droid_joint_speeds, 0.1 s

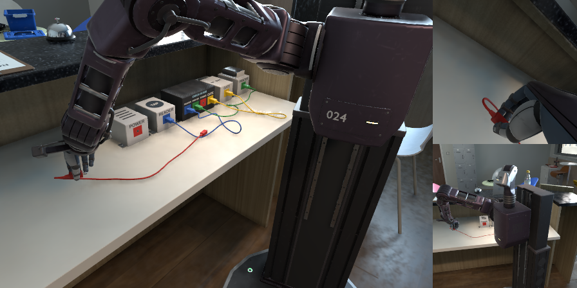R joints 116 19 139 104 -51 18 -38, 299 -536 835, 0 -11 -99, -58 -81 9, 8, tips 12 29 105, 17 50 106, 4 49 106, -11 43 102, -23 46 91. Torso joints 602. Base. Camera 713 -46 1257, -80 -31 -51, -38 92 4

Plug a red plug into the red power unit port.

[-0.03, -0.05, -0.12, 0.11, -0.21, -0.36, -0.09, 1.00, 0.000, 0.000, 0.000, 0.000, 0.000, 0.000, 0.000, 0.000, 0.000, 0.000, 0.000, 0.000, 0.000, 0.000, 0.000, 0.000, 0.000, 0.000, 0.00]
